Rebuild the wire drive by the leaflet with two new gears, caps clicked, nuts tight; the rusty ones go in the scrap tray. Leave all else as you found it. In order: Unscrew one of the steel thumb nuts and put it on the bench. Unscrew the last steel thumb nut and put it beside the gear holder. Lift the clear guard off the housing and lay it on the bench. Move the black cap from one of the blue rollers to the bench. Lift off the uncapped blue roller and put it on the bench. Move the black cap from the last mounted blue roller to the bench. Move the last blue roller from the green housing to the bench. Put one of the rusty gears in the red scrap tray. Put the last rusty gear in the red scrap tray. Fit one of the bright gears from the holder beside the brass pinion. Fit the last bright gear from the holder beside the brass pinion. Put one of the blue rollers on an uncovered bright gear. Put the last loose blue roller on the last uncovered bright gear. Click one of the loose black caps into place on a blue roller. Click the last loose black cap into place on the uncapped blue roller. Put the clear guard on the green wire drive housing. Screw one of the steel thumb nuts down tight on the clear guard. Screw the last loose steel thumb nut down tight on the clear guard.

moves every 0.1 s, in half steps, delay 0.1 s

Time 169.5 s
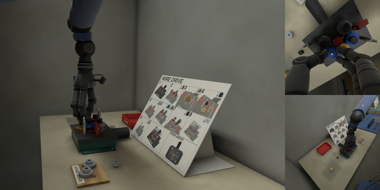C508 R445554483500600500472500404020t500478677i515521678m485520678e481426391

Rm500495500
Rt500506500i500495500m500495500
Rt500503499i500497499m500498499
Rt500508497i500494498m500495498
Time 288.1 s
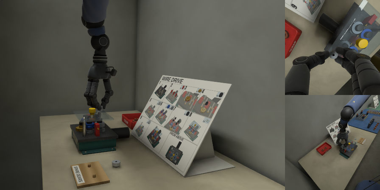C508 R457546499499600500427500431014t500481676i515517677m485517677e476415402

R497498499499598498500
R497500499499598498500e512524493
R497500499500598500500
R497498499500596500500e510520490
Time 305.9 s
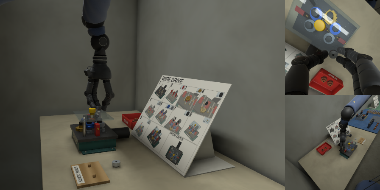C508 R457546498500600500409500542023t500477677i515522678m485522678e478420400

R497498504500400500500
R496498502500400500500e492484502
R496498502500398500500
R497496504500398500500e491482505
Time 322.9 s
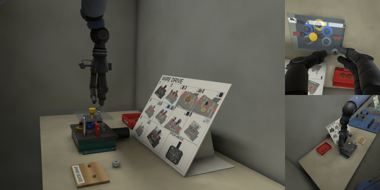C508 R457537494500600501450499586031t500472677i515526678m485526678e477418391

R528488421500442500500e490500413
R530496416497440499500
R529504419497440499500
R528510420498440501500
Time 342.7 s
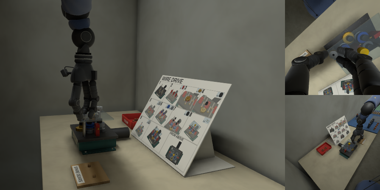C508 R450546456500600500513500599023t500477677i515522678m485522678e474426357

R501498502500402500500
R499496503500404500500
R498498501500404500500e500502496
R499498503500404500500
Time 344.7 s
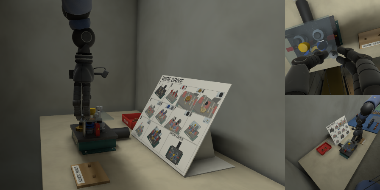C508 R450546457500600500526500404023t500477677i515522678m485522678e473423359

R495498498500406500500
R495498498500404500500e499502494
R497498499500402500500
R497498499500402500500e497500495
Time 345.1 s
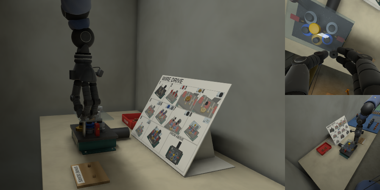C508 R449546457500600500583500444023t500477677i515522678m485522678e473422359

R496498497498406501500
R496496497498404501500t500501500m500499500e497500495
R497496499500422500500t500505500i500496500m500494500
R498498501500454500500
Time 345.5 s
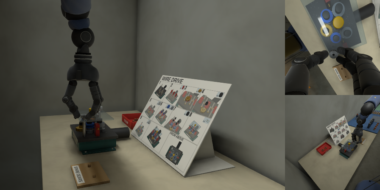C508 R449546456500600500600501509022t500477677i515522678m485522678e472422359

R498498501500480500500t500505500i500496500m500495500
Rt500502499i500499500m500498499
Rt500507497i500496499m500495498
Rt500511495i500493497m500492496
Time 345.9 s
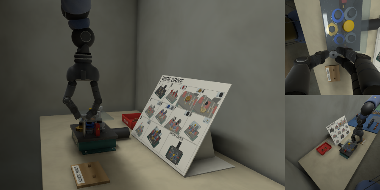C508 R449546456500600500597500523016t500480677i515519678m485518678e472422359

Rt500512495i500492497m500491496
R496498502500506500500i500492497m500491497
R496496502500516500500t500512496
R496496502500542500500e499500494
R497498504500572500500m500490497
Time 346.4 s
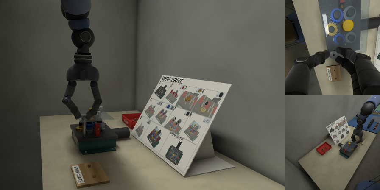C508 R449546456499600500599501515014t500481676i515518677m485518678e472422359

R497498504499592498500e503506494
R499498503499596498500
R499496503500596500500e501506493
R499498503502596499500
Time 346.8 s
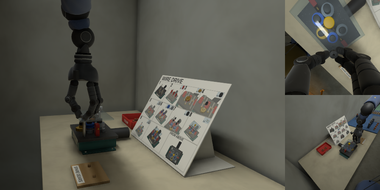C508 R449546457499600500588500452014t500481676i515518677m485518678e473422359

R499498503501596497500e501506493
R499498503499596498500
R499498503500596500500e501508493
R501498502500598500500
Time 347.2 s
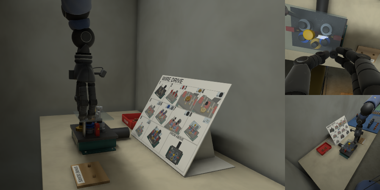C508 R450546457500600500535500406014t500482676i515518677m485518678e473423359

R500496500500598500500e499506494
R498498501499598498500
R498498501499596498500
R500498500500596500500e502508490
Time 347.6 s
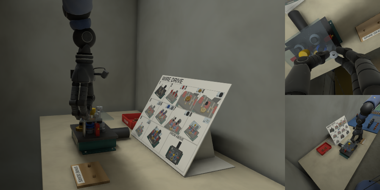C508 R450546457500600500466500406014t500481676i515518677m485518678e474424359

R499498498502598499500
R497496499499596498500
R497498499499598498500e500506496
R497498499500596500500
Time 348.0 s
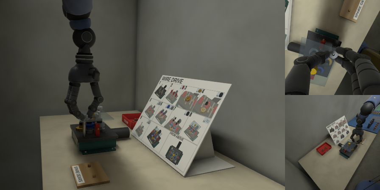C508 R451546457500600500413500451014t500481677i515518677m485518678e474424358

R497496499500598500500e500506491
R497498499500598500500
R497498499499598498500e502506495
R495498498499596498500
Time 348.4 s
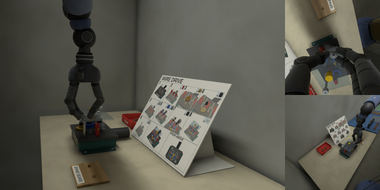C508 R451546456500600500402500520014t500481677i515518677m485518678e474425357

R495498498500596500500e499506494
R496498500500596500500
R496498500500596500500e501506493
R496498500500598500500
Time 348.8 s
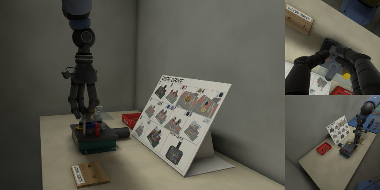C508 R450546456500600500438500579014t500481677i515518677m485518678e474425357

R496498500500596500500
R494498501500596500500e500506496
R494498501500596500500
R495498503499596498500t500510496i500494498m500491497
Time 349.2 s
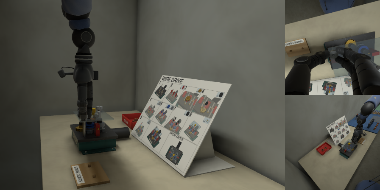C508 R450546456500600500504500600014t500481677i515518677m485518678e474426357

R495498503500596500500t500505498i500497499m500496498e502506495
R495498503500598500500t500499500i500501500m500501500
R496498502500576500500t500498500i500502500m500502500
R496498502t500497500i500503500m500503500
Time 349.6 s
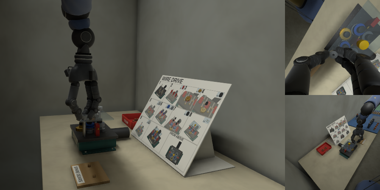C508 R449546456500600500567501574017t500480677i515519678m485519678e475427358

R498496501500488500500i500503500
R497496499500444500500t500498500m500502500e496500493
R497498499500414500500i500501500m500502500
R500498500500404500500e497500495
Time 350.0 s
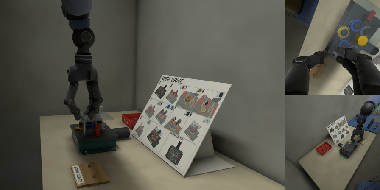C508 R450546456499600500553501585022t500477677i515522678m485522678e474427357

R500498500500404500500
R501496502500402500500e498500492
R498498501500402500500
R499498503500402500500e499500494
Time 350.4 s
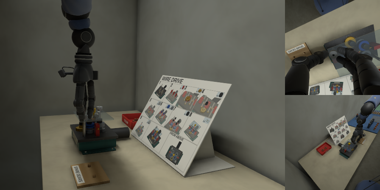C508 R450546456500600500485500599023t500477677i515522678m485523678e474426357

R499498503500404500500
R499496503500404500500e499500494
R499498503500404500500
R499498503500404500500e498500496
